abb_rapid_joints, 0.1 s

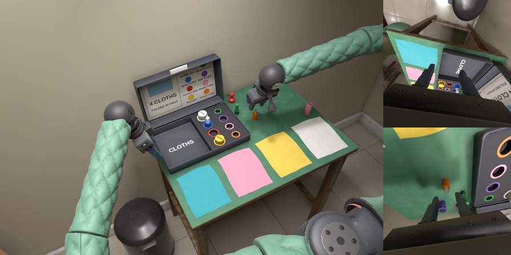R joints 101 21 -99 110 77 -79 85, 709 110 80, 34 5 -94, -12 99 0, 39. L joints 103 91 -91 114 112 -90 -58, 579 553 155, 4 -34 -94, 99 12 0, 59. Torso joints 464. Camera -104 559 959, 66 -14 -73, -30 -95 -9
T_ROB_R: MoveAbsJ [101.0,20.5,-98.9,110.4,77.3,-78.9,85.1], vmax, fine, tool0;
T_ROB_R: g_MoveTo 39.0;
T_ROB_L: MoveAbsJ [103.5,90.7,-91.5,114.2,111.6,-90.1,-57.6], vmax, fine, tool0;
T_ROB_L: g_MoveTo 59.0;
Set_torso [464.1];

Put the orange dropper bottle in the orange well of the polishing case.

T_ROB_R: MoveAbsJ [100.3,20.5,-99.3,110.6,76.4,-78.6,85.5], vmax, fine, tool0;
